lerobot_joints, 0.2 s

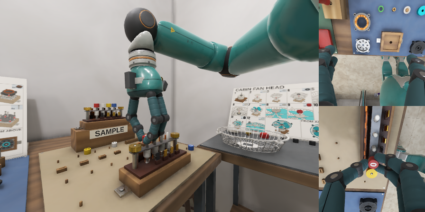R joints 91 84 -49 134 -78 97 66, 366 -235 91, -3 -3 -100, -99 -14 3, 9, tips 0 -13 145, 12 13 145, -12 12 146. L joints 141 90 -84 108 -60 106 -39, 423 286 272, 0 0 -100, 0 -100 0, 126, tips 0 75 145, 12 -74 147, -12 -74 147. Torso joints 393. Base. Head -46 1. Camera 159 -65 163, 70 -72 -2, -72 -70 0
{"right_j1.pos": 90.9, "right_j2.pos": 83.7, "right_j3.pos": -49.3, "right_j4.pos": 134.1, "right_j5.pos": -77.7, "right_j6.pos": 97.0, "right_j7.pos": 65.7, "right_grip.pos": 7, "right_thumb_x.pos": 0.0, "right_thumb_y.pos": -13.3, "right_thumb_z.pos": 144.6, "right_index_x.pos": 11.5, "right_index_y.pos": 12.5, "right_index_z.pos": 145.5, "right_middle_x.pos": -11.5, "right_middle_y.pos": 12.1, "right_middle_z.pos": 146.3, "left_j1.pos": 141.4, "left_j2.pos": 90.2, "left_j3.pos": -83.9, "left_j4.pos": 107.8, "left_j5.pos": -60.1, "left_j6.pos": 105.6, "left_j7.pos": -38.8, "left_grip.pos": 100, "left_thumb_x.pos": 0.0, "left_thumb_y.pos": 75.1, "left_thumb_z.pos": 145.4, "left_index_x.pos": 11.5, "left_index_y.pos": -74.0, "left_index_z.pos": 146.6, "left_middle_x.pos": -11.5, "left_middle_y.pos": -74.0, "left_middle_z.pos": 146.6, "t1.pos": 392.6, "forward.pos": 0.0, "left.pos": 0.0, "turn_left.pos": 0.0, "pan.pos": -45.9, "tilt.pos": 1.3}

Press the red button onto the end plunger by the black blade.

{"right_j1.pos": 90.5, "right_j2.pos": 83.7, "right_j3.pos": -49.5, "right_j4.pos": 134.2, "right_j5.pos": -78.1, "right_j6.pos": 96.7, "right_j7.pos": 65.6, "right_grip.pos": 0, "right_thumb_x.pos": 0.0, "right_thumb_y.pos": 4.7, "right_thumb_z.pos": 135.7, "right_index_x.pos": 11.5, "right_index_y.pos": -0.5, "right_index_z.pos": 139.6, "right_middle_x.pos": -11.5, "right_middle_y.pos": -2.9, "right_middle_z.pos": 139.3, "left_j1.pos": 141.4, "left_j2.pos": 90.1, "left_j3.pos": -83.9, "left_j4.pos": 107.7, "left_j5.pos": -60.1, "left_j6.pos": 105.7, "left_j7.pos": -38.8, "left_grip.pos": 100, "left_thumb_x.pos": 0.0, "left_thumb_y.pos": 75.1, "left_thumb_z.pos": 145.4, "left_index_x.pos": 11.5, "left_index_y.pos": -74.0, "left_index_z.pos": 146.6, "left_middle_x.pos": -11.5, "left_middle_y.pos": -74.0, "left_middle_z.pos": 146.6, "t1.pos": 392.3, "forward.pos": -0.1, "left.pos": -0.1, "turn_left.pos": 0.0, "pan.pos": -45.8, "tilt.pos": 1.4}
